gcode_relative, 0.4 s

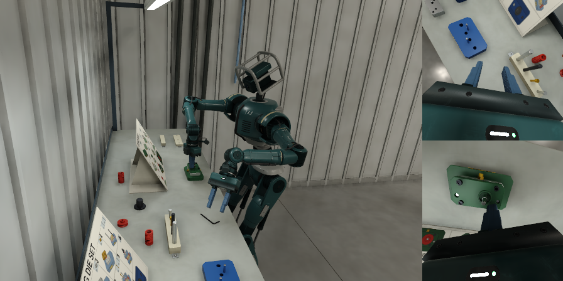R 435 37 74, 0 1 -100, -25 97 1, 0. L 540 613 180, 49 41 -77, 63 -78 -2, 44. Base. Camera 968 1523 817, -37 -86 -35, -92 38 6

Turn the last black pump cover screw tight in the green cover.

T1 G91 G1 X0.3 Y-0.8 Z-0.1 A-0.3 B0.4 C-46.7 S0.3
